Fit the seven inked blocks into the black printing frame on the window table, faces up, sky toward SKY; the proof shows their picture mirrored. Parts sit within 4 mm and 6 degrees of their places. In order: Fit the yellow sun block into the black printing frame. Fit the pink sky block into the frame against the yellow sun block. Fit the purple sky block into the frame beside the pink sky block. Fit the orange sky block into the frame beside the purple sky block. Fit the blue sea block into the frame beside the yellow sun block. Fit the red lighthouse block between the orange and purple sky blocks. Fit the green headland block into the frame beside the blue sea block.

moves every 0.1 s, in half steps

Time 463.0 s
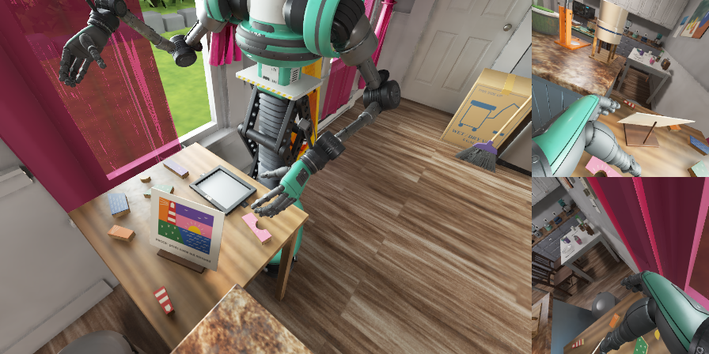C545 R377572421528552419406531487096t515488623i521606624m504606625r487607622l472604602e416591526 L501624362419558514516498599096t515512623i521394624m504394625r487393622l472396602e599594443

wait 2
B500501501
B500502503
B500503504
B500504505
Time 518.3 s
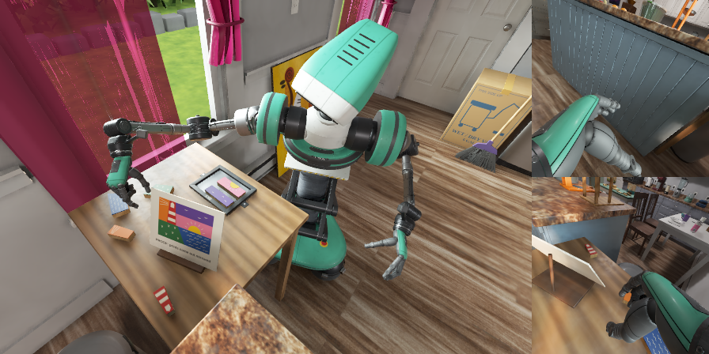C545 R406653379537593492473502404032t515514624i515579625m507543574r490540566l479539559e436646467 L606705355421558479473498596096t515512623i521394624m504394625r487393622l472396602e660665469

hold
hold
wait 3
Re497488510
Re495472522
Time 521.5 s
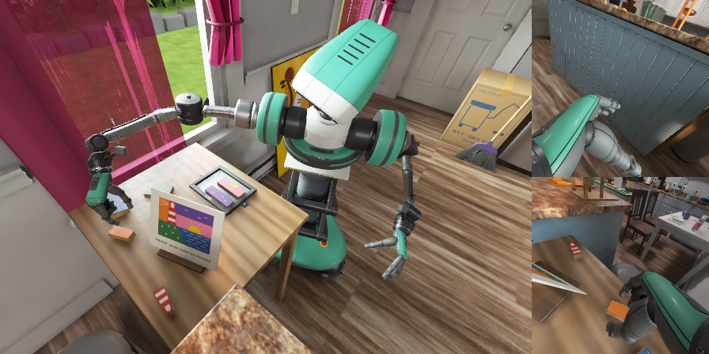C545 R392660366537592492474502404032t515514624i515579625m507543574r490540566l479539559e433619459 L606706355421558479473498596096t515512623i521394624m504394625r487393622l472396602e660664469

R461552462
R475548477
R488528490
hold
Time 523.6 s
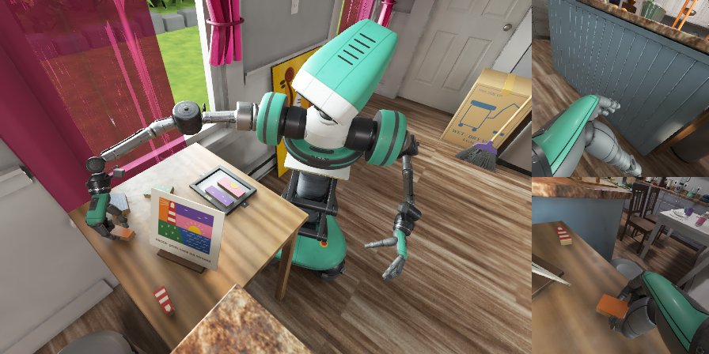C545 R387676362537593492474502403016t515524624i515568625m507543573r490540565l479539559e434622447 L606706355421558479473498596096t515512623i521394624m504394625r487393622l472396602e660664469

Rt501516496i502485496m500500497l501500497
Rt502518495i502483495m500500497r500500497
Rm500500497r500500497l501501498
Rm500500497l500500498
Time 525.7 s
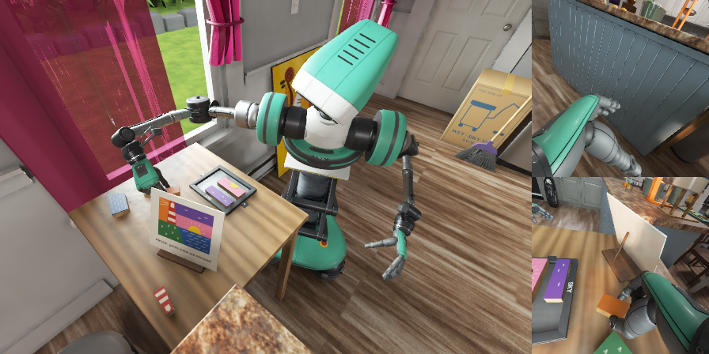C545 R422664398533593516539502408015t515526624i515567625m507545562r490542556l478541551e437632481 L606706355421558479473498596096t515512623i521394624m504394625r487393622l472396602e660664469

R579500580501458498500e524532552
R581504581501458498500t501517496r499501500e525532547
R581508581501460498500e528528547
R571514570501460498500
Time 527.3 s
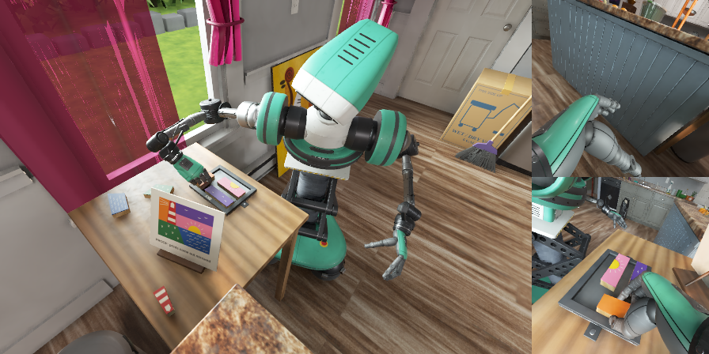C545 R446674422523593529579499439015t515525624i515567625m507545562r489543556l478541551e446642496 L606706355421558479473498596096t515512623i521394624m504394625r487393622l472396602e660664469

R496504499
hold
Rt499517495
hold
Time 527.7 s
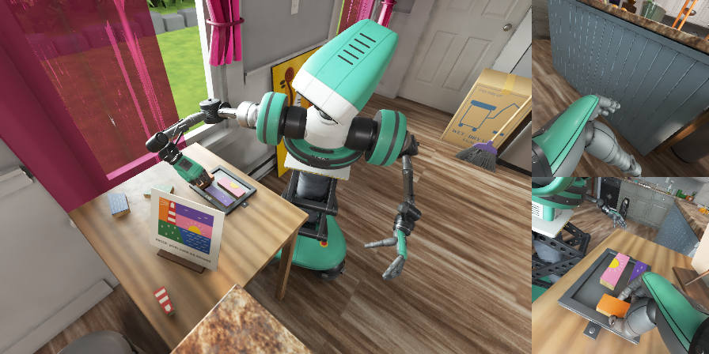C545 R445674422523593529579499439015t515526624i515567625m507545562r489543556l478541551e445642495 L606706355421558479473498596096t515512623i521394624m504394625r487393622l472396602e660664469

Rt499513497i502487497
Rt500504499i501496499
Rt501499500i500501500
Rt501498500i500501500
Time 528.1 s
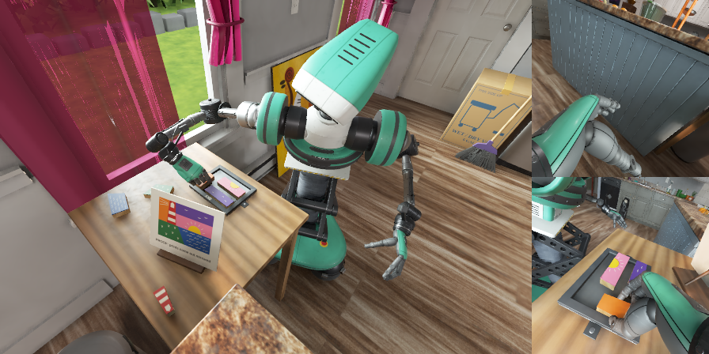C545 R445674422523593529579499439017t515525624i515569625m507545562r489543556l478541551e445642495 L606706355421558479473498596096t515512623i521394624m504394625r487393622l472396602e660664469

Rt501498500i500501500
Rt500497500i500501500
Rt500494500i500505500m500499502r500499501l500499501
Rt499490500i500508500m500499506r500500503l501498503
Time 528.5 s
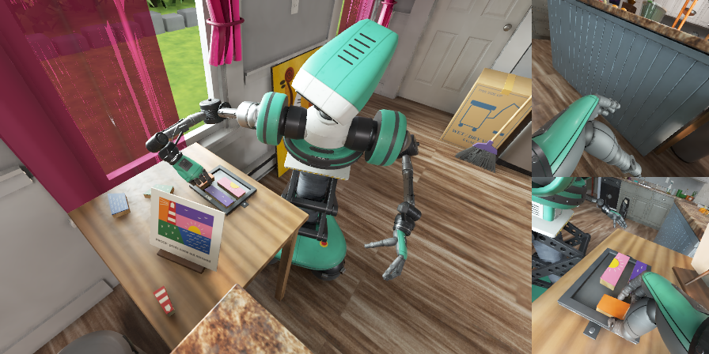C545 R445674422523593529579499439023t516520624i515573625m507545564r490542557l478541551e445642495 L606706355421558479473498596096t515512623i521394624m504394625r487393622l472396602e660664469

Rt499490500r500500504l501499505
Rt499492500m500500506r500499503
Rt499497500m499500506r501497504l500500502
Rt500502500r500498505l500500502
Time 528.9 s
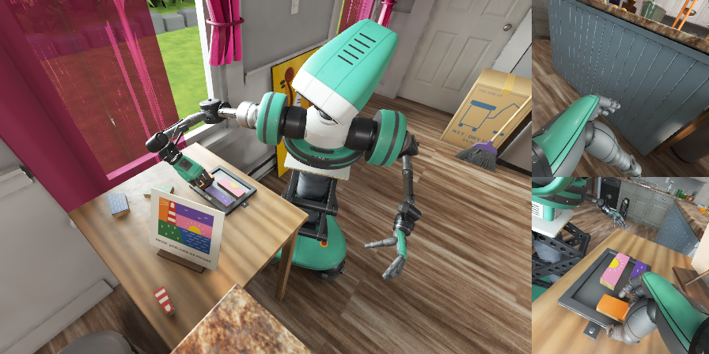C545 R445675422523593529579499439034t515512624i515578625m506544572r490540562l478540556e445642495 L606706355421558479473498596096t515512623i521394624m504394625r487393622l472396602e660664469

Rm500500503r500499505
Rt500503500r500500502l500500502
Rr500500501
Rl501500502
Rr500500501
R500496500t500497500i500503500 L503496500
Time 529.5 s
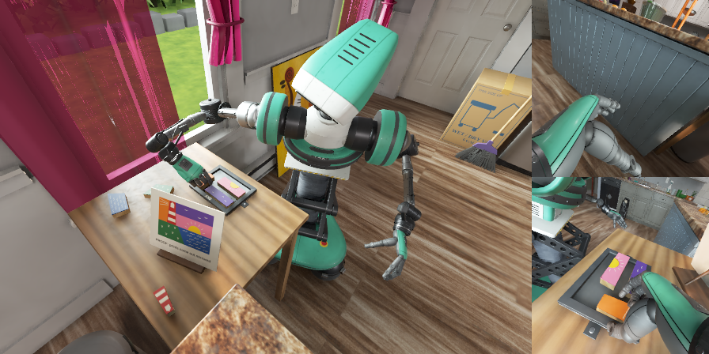C545 R445675422523593529579499439031t515515624i515578625m507544574r490540566l479540559e445642495 L606706355421558479473498596096t515512623i521394624m504394625r487393622l472396602e660664469

R500478500t500492500i500509500l500499501 L511482499501506493500
R497460500499502502500t500489500i500511500 L521468500503514487500
R488460495497514500500t500492500 L528456500504518483500
R475470492498530499500 L533450501504518483500
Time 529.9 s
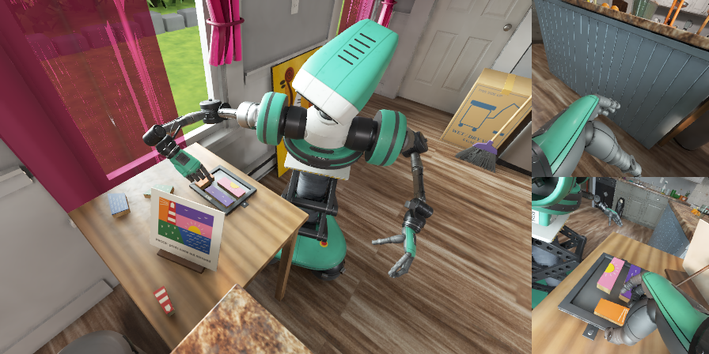C545 R444668421525593526575499434046t515505624i515589625m507544574r490540566l478539560e445642495 L611699355425565488482498598096t515512623i521394624m504394625r487393622l472396602e665659466

R459480487501538498500e502498504 L533446501501518483500
R449486483500538500500e499492502 L533446501501520483500
R446490481500538500500 L534446500500520484500
R446492481500538500500 L534448500500518484500
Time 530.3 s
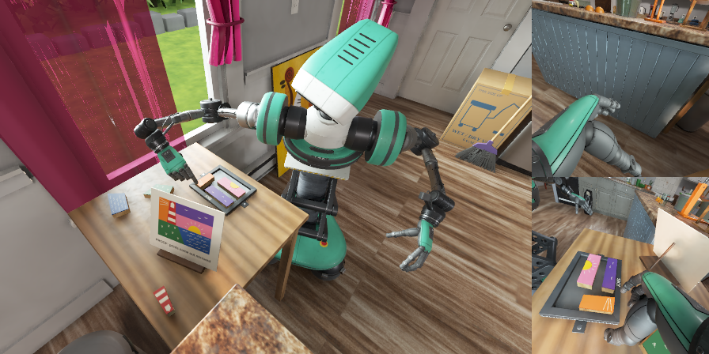C545 R433665418532593519553499415047t515504624i515589625m507544574r490540566l478539560e445642495 L618687355433574498495499600096t515512623i521394624m504394625r487393622l472396602e671653463

R446494481499538502500 L534448500500518484500e512496486
R446496481499538502500 L533446501499518483500e504514480
R447498482499538502500 L533446501499518483500e505516475
R447500482499538502500 L536448501499518483500e512502473
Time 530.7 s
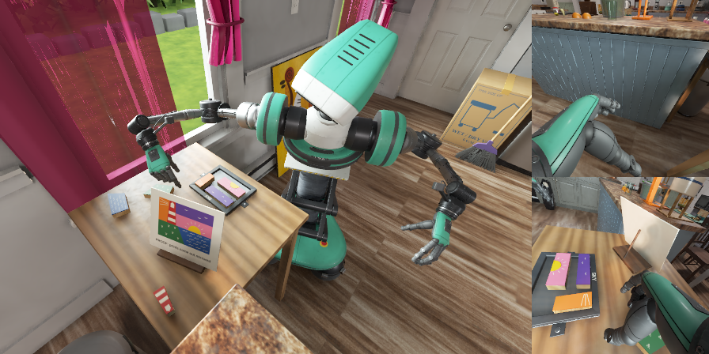C545 R422664413536593509528498404047t515504624i515589625m507544574r490540566l478539560e445642494 L626676356443582505508499600096t515512623i521394624m504394625r487393622l472396602e673654460

R446496481497538500500 L536446501499518483500e519486471
R447498482498538499500 L534448503499518483500
R447500482500538500500 L533448501497518485500
R447500479499538502500 L533448501496518483500
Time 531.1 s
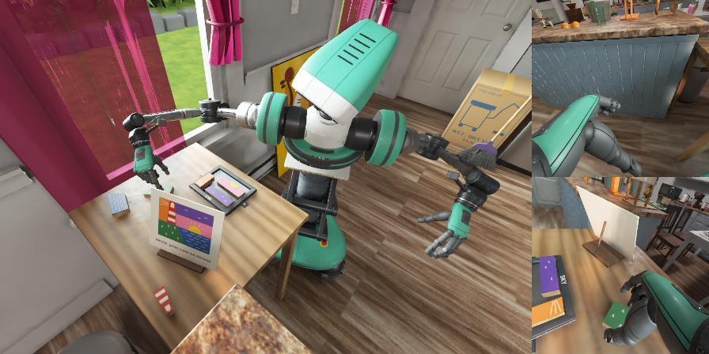C545 R410664409537593498500498400047t515504624i515589625m507544574r490540566l478539560e444641494 L634665357454588510521499598096t515512623i521394624m504394625r487393622l472396602e676652454

R449498480499538502500 L533448501496518483500
R447498482499538502500 L533448501496518483500
R447498482499538502500 L533448501494518485500
R449500480499538502500e494490495 L534448503494518485500
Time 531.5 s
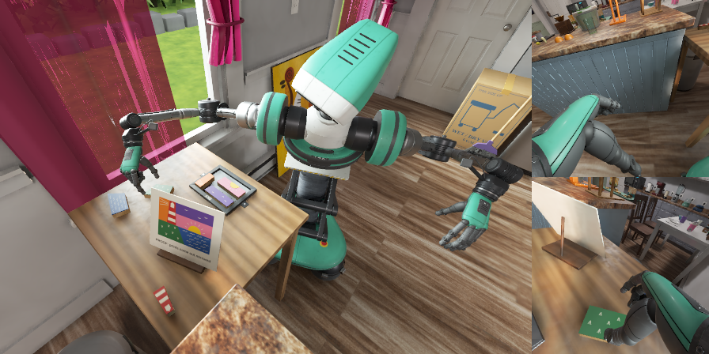C545 R399664404535593487472497404047t515504624i515589625m507544574r490540566l478539560e443640493 L641654357467594512534500594096t515512623i521394624m504394625r487393622l472396602e679650448

R449500480499538502500e494488495 L534448503494518485500
R449498480500538503500e495486496 L533450501494518485500
R449498480500538503500 L527456502492518485500
R449502480499538502500 L519468503492518485500
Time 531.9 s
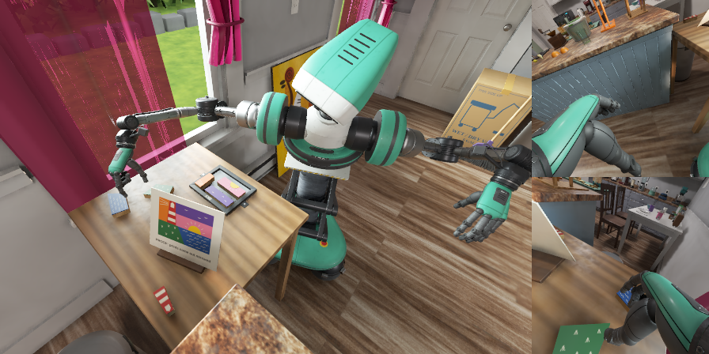C545 R388664400529593479447497415047t515504624i515589625m507544574r490540566l478539560e442637491 L648645358479597510546501589096t515512623i521394624m504394625r487393622l472396602e682646441

R449504480500538500500 L510482501
R449504480500538500500 L503494500500504497500
R449506480499538502500
R453510481499540502500
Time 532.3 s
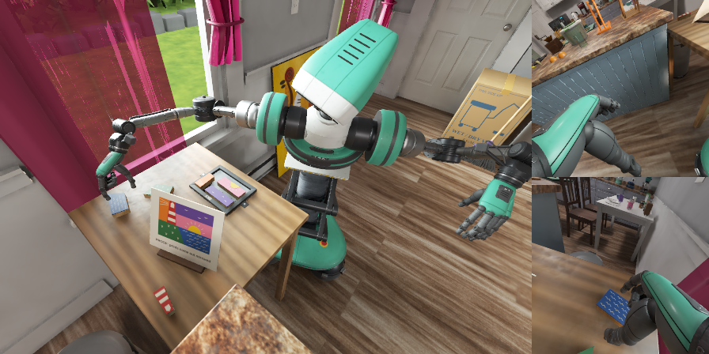C545 R377665395522593471426496433047t515504624i515589625m507544574r490540566l478539560e440635488 L649643358482598510549500587096t515512623i521394624m504394625r487393622l472396602e682646440

R465514486500540503500
R476518491500536503500
R488512495499522502500
hold
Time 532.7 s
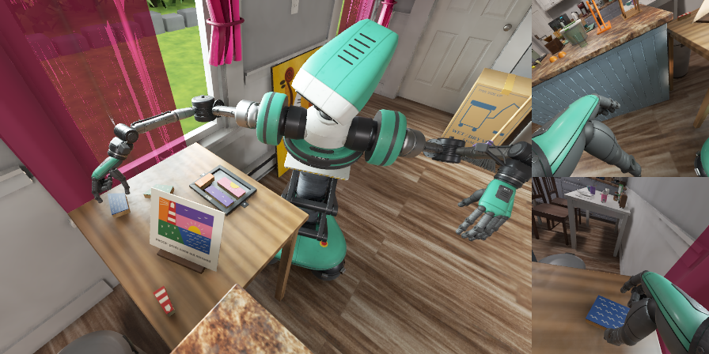C545 R372668393515593467414496450047t515504624i515589625m507544574r490540566l478539560e439634487 L649643358482598510549500587096t515512623i521394624m504394625r487393622l472396602e682646440

hold
hold
R502516501503500500500
R504534501
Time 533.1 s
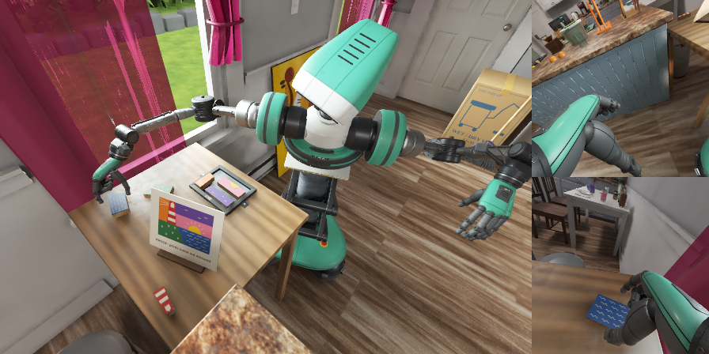C545 R372670393515594468414496450047t515504624i515589625m507544574r490540566l478539560e440634487 L649643358482598510549500587096t515512623i521394624m504394625r487393622l472396602e682646440

R502540501501500498500
R502536501
R500522500
hold
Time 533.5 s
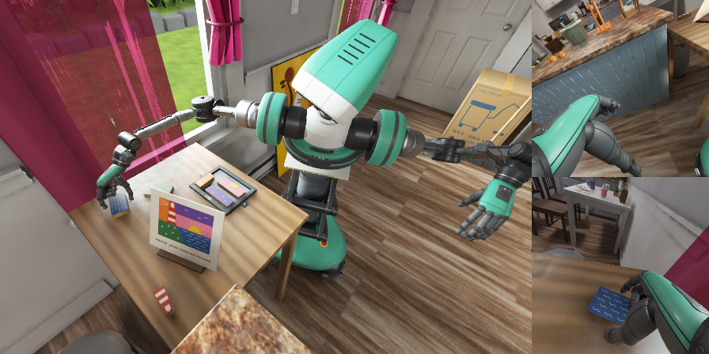C545 R372677393515593468414497450047t515504624i515589625m507544574r490540566l478539560e440635487 L649643358482598510549500587096t515512623i521394624m504394625r487393622l472396602e682646440

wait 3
Rt500503500i500498500
Rt500509500i500492500
Rt500513500i500488500
Rt500511500i500489500
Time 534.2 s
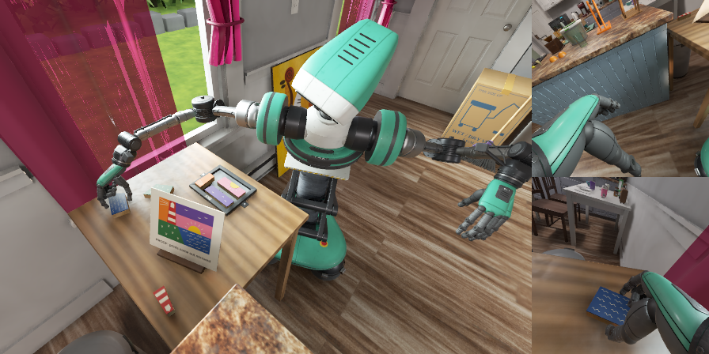C545 R372676393515593468414497450036t515512624i515582625m507544574r490540566l478539560e440635487 L649643358482598510549500587096t515512623i521394624m504394625r487393622l472396602e682646440

Rt501504500i501496500r500500499l500500499
Rt501509499i501491499m500500498r500500497l501501498
Rt501516498i502485498m500500497l501501497
Ri502484498m500500497r500500497
Rt501518497i502482497m500500497r500500497l501500498
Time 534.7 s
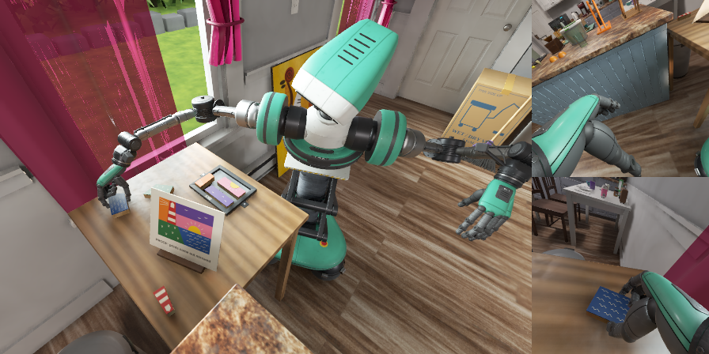C545 R372676393515593468414497450031t515515624i516579625m507544571r490540563l479540557e440635487 L649643358482598510549500587096t515512623i521394624m504394625r487393622l472396602e682646440

Rm500500497r500500497l500500498
Rt501518497i501482497m500500497r500500497l500500498
Rm500500497r500500497l500500498
hold
R500498500m500500497r500501497l500501498
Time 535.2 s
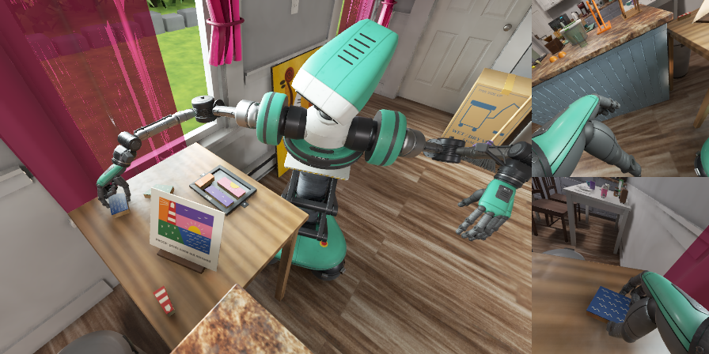C545 R372676393515593468414497450031t515515624i515579625m507544566r490540559l479540554e440635487 L649643358482598510549500587096t515512623i521394624m504394625r487393622l472396602e682646440

R500490500
R502482501
R502468501m500501498r500501499l500501498
R504458501
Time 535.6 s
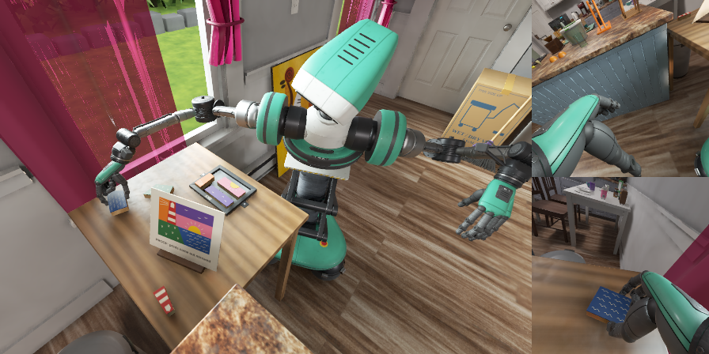C545 R372672393515593468414497450031t515515624i515579625m507545563r490541557l478541551e440635487 L649643358482598510549500587096t515512623i521394624m504394625r487393622l472396602e682646440

R526456506500496500500
R554462514500494500500r499502499
R578470519500492500500
R594476522500492500500
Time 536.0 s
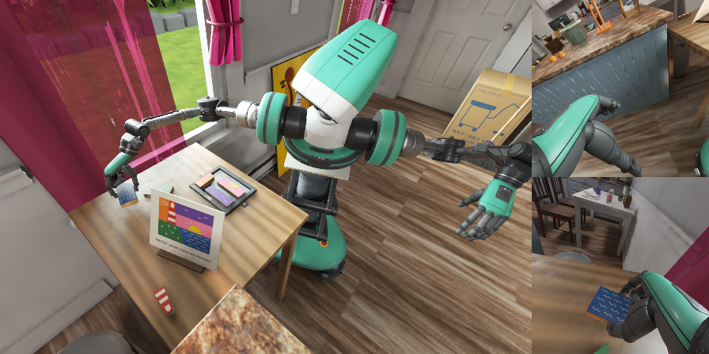C545 R385665396516594468416496446032t515515624i515579625m507545563r490543556l478542551e443638493 L649643358482598510549500587096t515512623i521394624m504394625r487393622l472396602e682646440

R600482524500492500500
R601484522500492500500
R601486522501492498500e538520542
R603486524500492497500e541518542
